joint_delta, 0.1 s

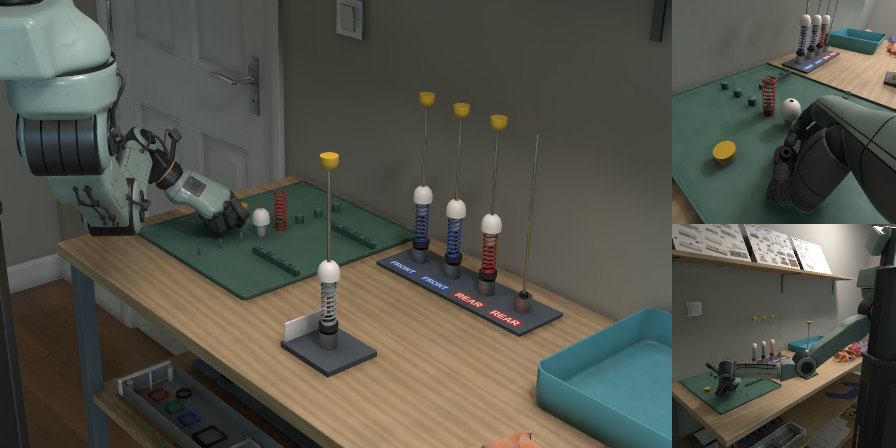R joints -93 47 47 -46 -93 131, 222 716 16, 26 43 -87, 86 -51 0, 15, tips 23 32 128, 23 79 130, 8 53 82, -13 49 74. Torso joints 572. Base. Camera 432 -1399 947, 1 92 -40, 100 -1 1

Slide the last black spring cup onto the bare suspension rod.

R503496576499457451486t501505498i501492498m500500496r500501497 B500500500
